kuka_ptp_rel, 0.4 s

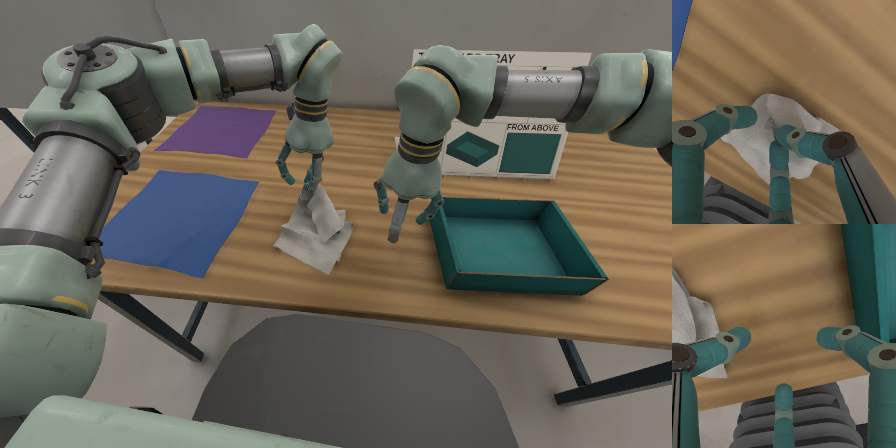R joints 106 22 -98 105 -109 102 4, 456 -58 900, 0 0 -100, -70 -71 0, 66, tips 0 -41 147, 35 20 146, -36 21 147. L joints 102 22 -100 78 -116 116 -8, 553 144 891, -8 11 -99, 91 -40 -12, 18, tips 0 1 144, 30 -17 146, -10 -11 145. Torso joints 244. Base. Head 9 49. Camera 104 12 1277, 65 10 -75, 15 -99 0

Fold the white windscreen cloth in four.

R: GRIP(66.2)
L: PTP_REL {A1 -1.92, A2 -3.36, A3 -1.58, A4 -9.15, A5 1.03, A6 -0.28, A7 -5.82}
L: GRIP(21.4)
